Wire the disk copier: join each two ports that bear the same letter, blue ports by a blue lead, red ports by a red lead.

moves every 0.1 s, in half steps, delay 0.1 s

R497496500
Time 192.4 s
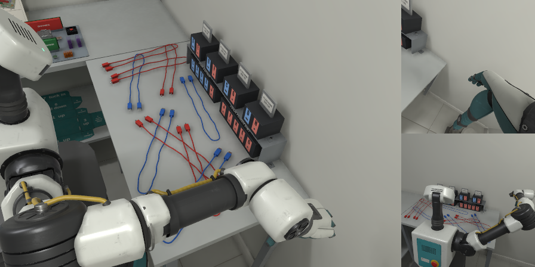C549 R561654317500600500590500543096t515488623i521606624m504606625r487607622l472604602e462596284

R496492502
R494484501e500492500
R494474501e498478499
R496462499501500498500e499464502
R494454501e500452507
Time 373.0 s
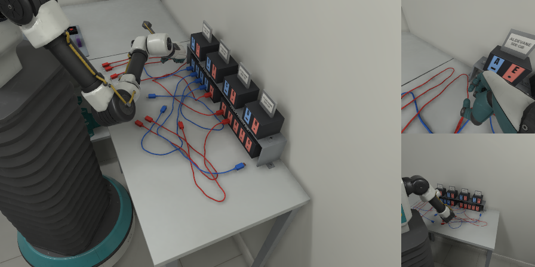C549 R481691518475590536575495566009t518530606i518564608m506543574r490540566l478539560e448658408

hold
B498502495
B491507481
B481514463
B473520447
B469524439
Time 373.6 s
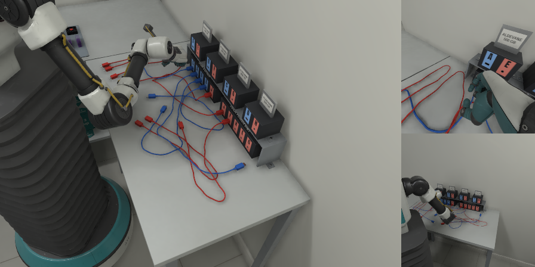C549 R483692510477590537578495562009t518530606i518564608m506543574r490540566l478539560e444658401

B470524439
B475520450
B483513465
hold
hold
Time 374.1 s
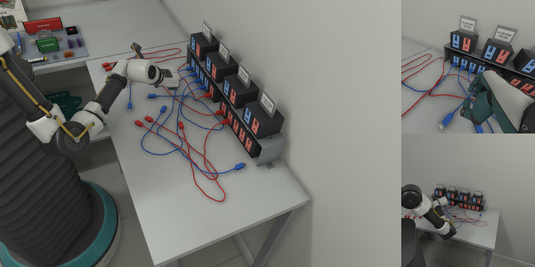C549 R480690475485590541588494546009t518530606i518564608m506543574r490540566l478539560e423658377

hold
hold
hold
hold
hold
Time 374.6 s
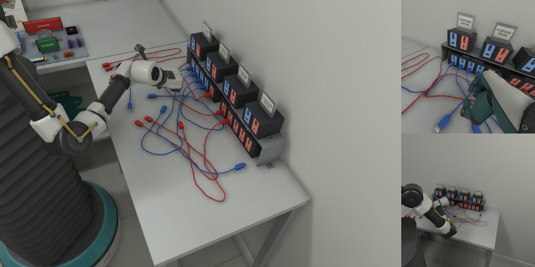C549 R482691476484590541589495546009t518530606i518564608m506543574r490540566l478539560e423658377

hold
hold
hold
R499498502500498500500
R496498502500490500500
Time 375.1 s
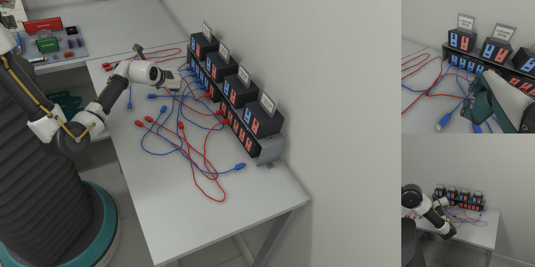C549 R481691475484590541589495546009t518530606i518564608m506543574r490540566l478539560e423658377

R495500504498478499500
R494504508498460499500
R495506511497446501500
R495508511497436501500
R492508512497432501500
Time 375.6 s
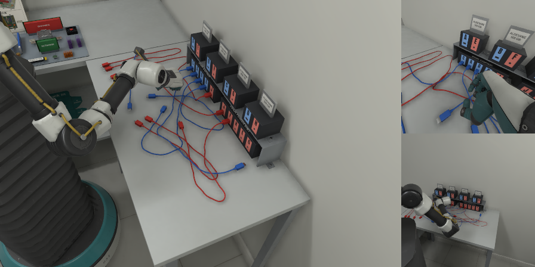C549 R480692476475591535575495566009t518530606i518564608m506543574r490540566l478539560e430654376

R491508513498430499500
R490506515498432499500
R488506514498434499500
R490510512498440499500
R492522509498458499500
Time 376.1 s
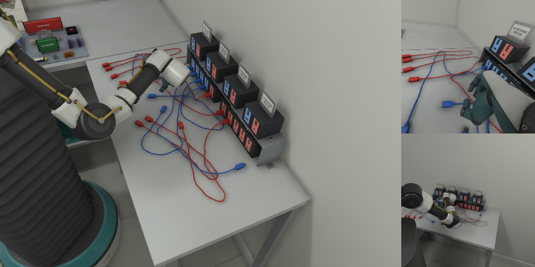C549 R478695479461591514526497596009t518530606i518564608m506543574r490540566l478539560e440649388

R495532504500478500500
R496526499
hold
hold
hold
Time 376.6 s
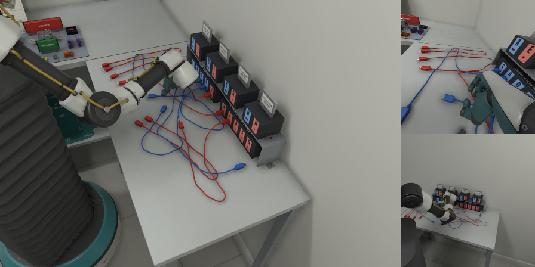C549 R477701480459591505506497600009t518530606i518564608m506543574r490540566l478539560e440649398

hold
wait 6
R497496498
hold
hold
hold
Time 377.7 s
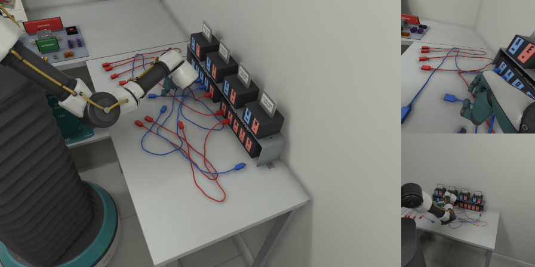C549 R477701479459591505506497600009t518530606i518564608m506543574r490540566l478539560e440649397

R486506500
R477518499
R471530497
R473532497499500497500
R479530498
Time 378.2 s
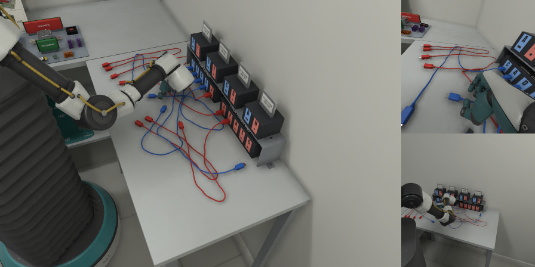C549 R473705479459591505506497600009t518530606i518564608m506543574r490540566l478539560e438651396

R488524499t500505500i501495500
R491514499
R488506499i501495500
Ri501495500
Ri500495500
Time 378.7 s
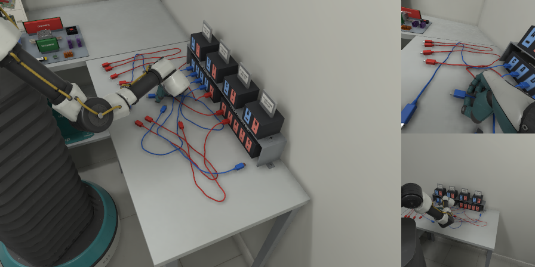C549 R471710479460592505506497600001t518535605i519559608m506543574r490540566l478539560e435653396

Rt500500501i500495500
Rt500501501i500495500
Rt500502501i501495500
R496500499t501500500i500498499
Rt501505498i501494496m500500498r500500498l500501498
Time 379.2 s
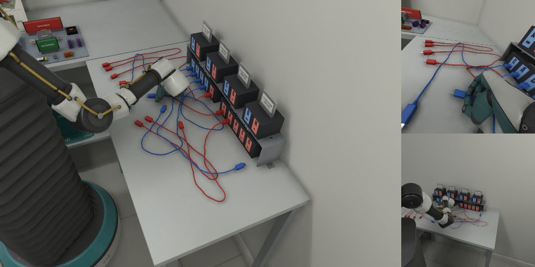C549 R471710479460592505506497600000t517536606i519553609m506543574r490540566l478539560e435653396

R496488499t501509496i502491494m500500497r500500497l501500497
R497466501t501510495i502490494m500500497r500500497l501501497
R504440501500508500500t501508496i501492495m500500497r500500497l501501497
R517420499500518500500t501505498i499495497m500500497r500500497
R523424498500536500500i500496498m500500497r500500497l500500498
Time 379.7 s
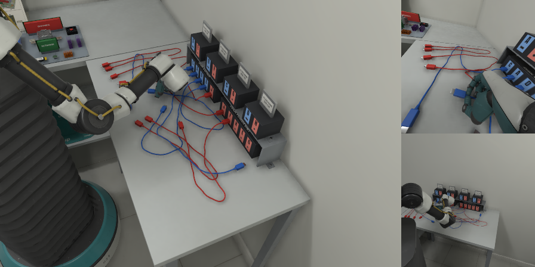C549 R471703479460592506509497600000t518537606i520552608m506544570r490540562l479540556e436652393

R523446498499554502500m500500497r500500497l500500498
R518470498499566502500t501505498i501495497m500500497l500500498
R518476498499568502500t501506497i501493496m500500497r500501497l500501498
R517476499500570500500t501508496m500500497l500501498
R519476500500570500500t501509496i500492495
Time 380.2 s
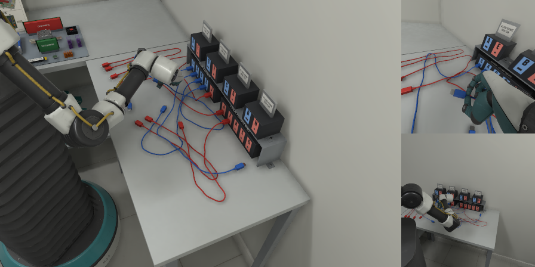C549 R478692479467591523555498584000t517537606i521552608m506544566r490541558l478541552e435651381

R519476500499572502500t501510495i500491494m500501498r500501499l500501499
R519478500499570502500t502510495i501490494
R516478501499570502500i502490494m500501499r499501499
R518478502499570502500r499501499
R518478502499570502500t502511495r499502499
